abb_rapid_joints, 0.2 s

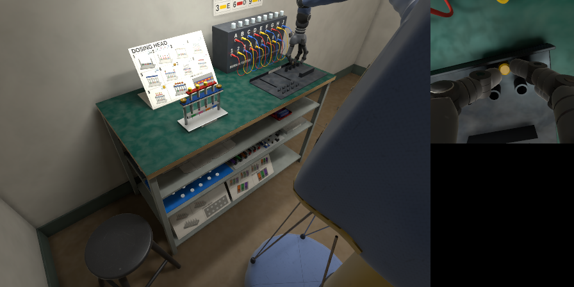R joints 106 61 -131 65 -69 18 -156, 764 -806 836, 0 1 -100, -35 -94 0, 27, tips 0 -12 176, 15 18 178, -15 56 178. Torso joints 669. Base. Camera 26 554 1474, 54 -49 -68, -67 -74 -1
MoveAbsJ [106.3,61.3,-131.3,64.5,-68.6,18.3,-155.6], vmax, fine, tool0;
g_MoveTo 27.1;
Set_thumb [0.0,-12.2,176.4];
Set_index [15.2,18.4,178.3];
Set_middle [-15.2,56.3,177.9];
Set_torso [668.9];
Set_base [0.0,0.0,0.0];

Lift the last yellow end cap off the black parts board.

MoveAbsJ [107.9,61.7,-131.0,65.9,-70.3,17.5,-154.7], vmax, fine, tool0;
g_MoveTo 12.1;
Set_thumb [0.0,-9.5,175.6];
Set_index [15.2,14.7,177.3];
Set_middle [-15.2,56.7,177.9];
Set_base [0.0,-0.1,0.0];
